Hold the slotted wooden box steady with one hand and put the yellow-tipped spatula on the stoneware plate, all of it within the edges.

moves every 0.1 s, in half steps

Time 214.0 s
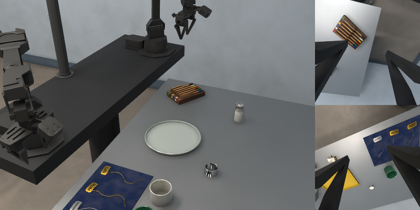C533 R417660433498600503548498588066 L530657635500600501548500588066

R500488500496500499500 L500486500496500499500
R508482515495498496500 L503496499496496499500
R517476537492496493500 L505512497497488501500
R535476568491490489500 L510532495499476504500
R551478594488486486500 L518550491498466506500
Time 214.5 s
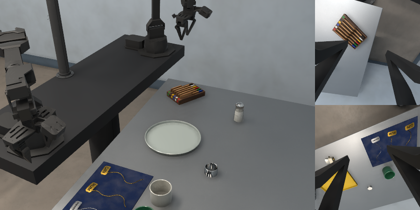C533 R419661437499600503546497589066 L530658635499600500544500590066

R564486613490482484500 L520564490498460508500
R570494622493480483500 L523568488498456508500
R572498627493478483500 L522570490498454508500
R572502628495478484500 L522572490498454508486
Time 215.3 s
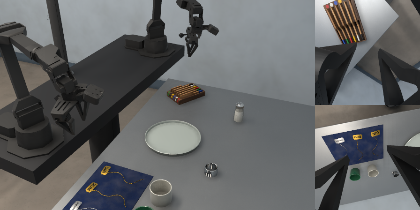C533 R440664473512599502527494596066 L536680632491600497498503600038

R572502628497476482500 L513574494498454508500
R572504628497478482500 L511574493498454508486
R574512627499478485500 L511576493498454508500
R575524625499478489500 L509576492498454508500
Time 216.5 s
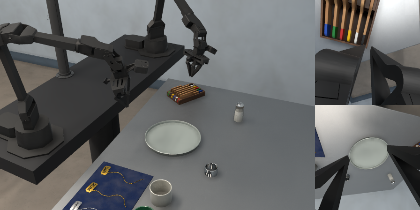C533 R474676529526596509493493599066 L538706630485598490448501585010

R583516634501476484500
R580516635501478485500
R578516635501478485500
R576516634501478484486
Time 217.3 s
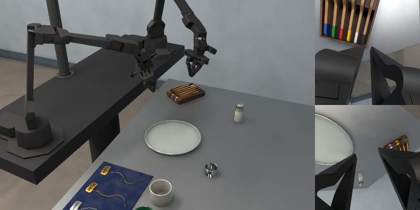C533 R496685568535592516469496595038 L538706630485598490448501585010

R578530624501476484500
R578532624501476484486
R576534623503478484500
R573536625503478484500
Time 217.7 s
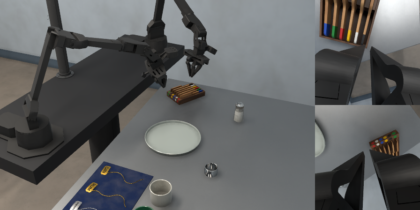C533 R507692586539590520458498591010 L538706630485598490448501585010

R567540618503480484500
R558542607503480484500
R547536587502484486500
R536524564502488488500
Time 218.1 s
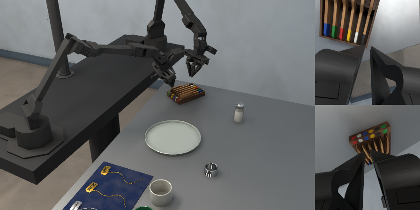C533 R515701601541588524449500586010 L538706630485598490448501585010

R526508544502492492500
hold
hold
hold
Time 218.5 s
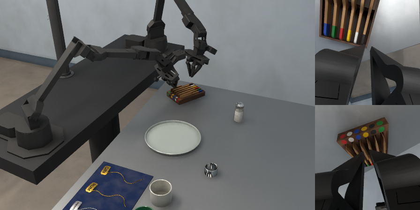C533 R518704606542587525446501584010 L538706630485598490448501585010

R507482511 L501498496
R514484515502498494500 L494510494499500497500
R520486521502496492500 L485522489501500498500
R530490531501494490500 L483528488
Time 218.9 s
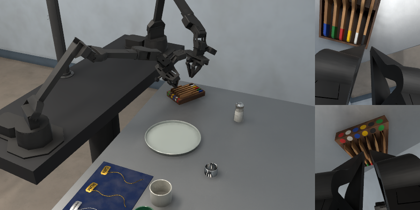C533 R519705607542587526446502584010 L538707630485598490448501585010

R535490535501494490500 L484528491
R534490532501494490500 L491518495501502498500
R527490526
R519486519502496492500 L499502497
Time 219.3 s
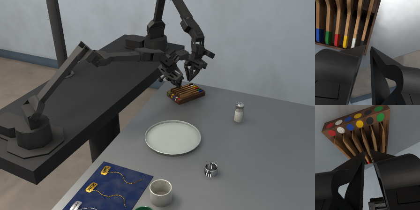C533 R523706611544586526444504583010 L536711629486599491448500586010

hold
hold
hold
R506484508 L501502498498498499500
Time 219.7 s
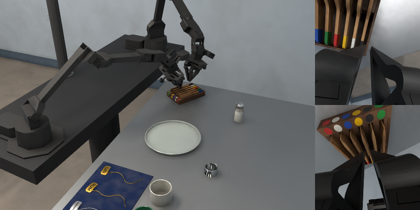C533 R524707611545585527443504582010 L536711629486599491449500586010

R503492509 L503508497497498501500
R503500509 L503514499
R501508509501500496500 L503520499
R502512507 L501520498
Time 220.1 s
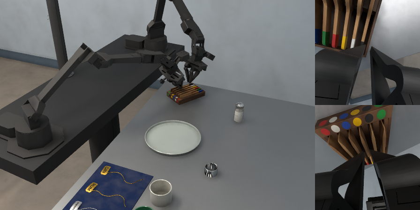C533 R524709612546585527443504582010 L536713629485598491448500585010

R501510504 L501516498
L501510498
hold
hold
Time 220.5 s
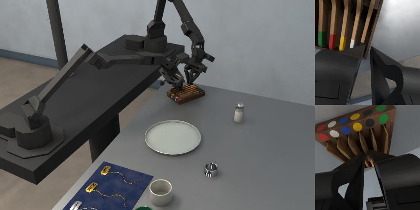C533 R524711612546585527443505582010 L536715629485598491448500585010

L501500498498500499490
hold
hold
hold
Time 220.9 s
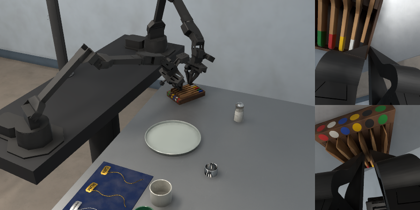C533 R524711612546585527443505582010 L536715629485598490448501585003

R503490505503500499490
hold
hold
hold
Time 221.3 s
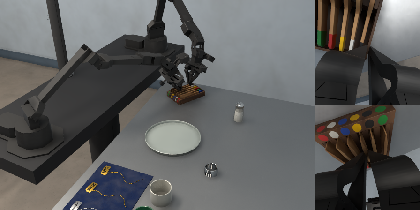C533 R524711612546585527443504582004 L536715629485598490448501586003

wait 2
R506450506504500493500
R510414508508500490500
R510388509
R510364509
R509344511
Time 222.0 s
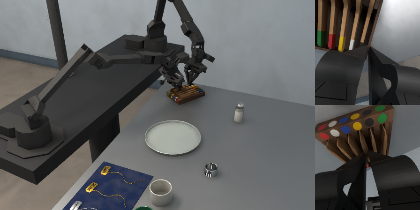C533 R524709612544586526443504582004 L536715629485598490448501586003

R507338511
R505346510
R503360509511498487500
R505378510
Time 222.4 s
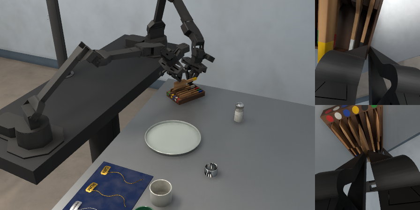C533 R524698612545586526444504582004 L536715629485598490448501586003

hold
hold
hold
R506410483505504485500
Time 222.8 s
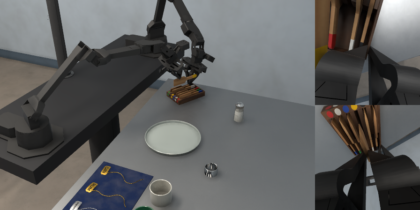C533 R524696612545585527443504582004 L536715629485598490448501586003

R503406457499508483500
R497406419488516479500
R492410388480524477500
R488418368472528476500
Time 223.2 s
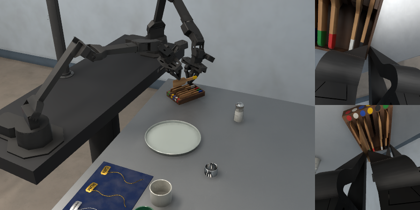C533 R523693603549585517449512585004 L536715629485598490448501586003

R485426358470528476500
R484434354468528475500
R484444354466528474500
R482452353466528474500
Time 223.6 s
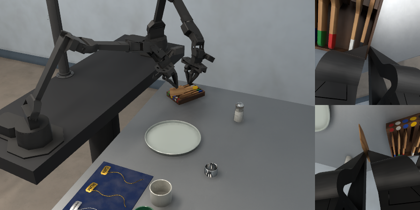C533 R519691581557582493465532588004 L536715629485598490448501586003

R480460355466528476500
R478466354466528476500
R475472355464528476500
R473486357463526478500
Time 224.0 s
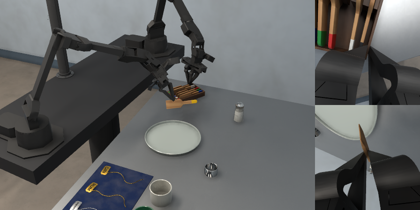C533 R516694559560573468481552583004 L536715629485598490448501586003

R474502359460526481500
R475522370461524485500
R480536388464520488500
R484546419475514494500
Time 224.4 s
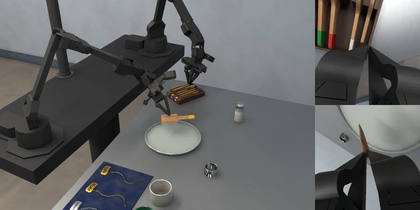C533 R511698539559560446497569573004 L536715629485598490448501586003

R489546448
R495528471
R499510485496500499500
hold
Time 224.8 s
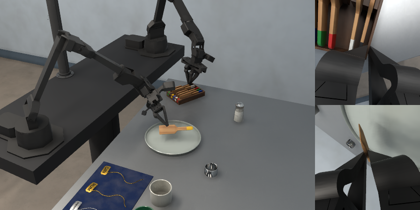C533 R510704533557556440499573568004 L536715629485598490448501586003

hold
R499504504
R495510509501498498500
R492524512
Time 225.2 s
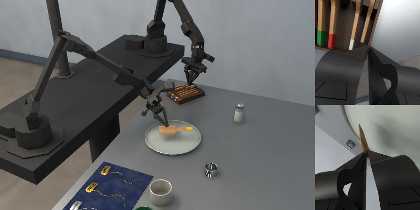C533 R510705533558556440500573568004 L536715629485598490448501586003

R489534513
R491540514
R492538510
R497530510
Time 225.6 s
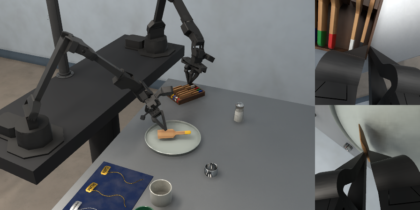C533 R508711534558556441500573568004 L536715629485598490448501586003

R500520506
hold
hold
R499508504503500499500
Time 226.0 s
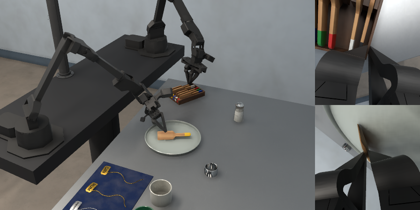C533 R508713535559555441498574567004 L536715629485598490448501586003

hold
R499508504503500499515
hold
hold
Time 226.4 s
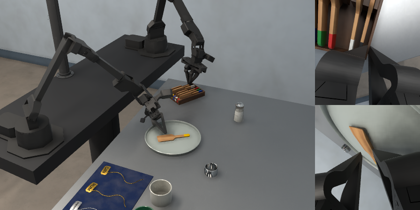C533 R508714535558556441499573568019 L536715629485598490448501586003

R499498502
R501490503501498498513 L502498501500498500510
R505462504504500495500 L502498501500498500506
R508430507506500489500 L503492499498498499500
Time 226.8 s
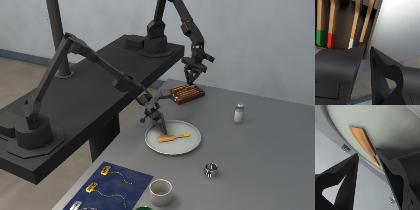C533 R508714535558556441498574568032 L536715629485598490448501585009

R508410509 L506462494495498496500
R505394510 L509426492492498493500
R494384511 L509392499
R484378512505500491534 L510362508488498492540
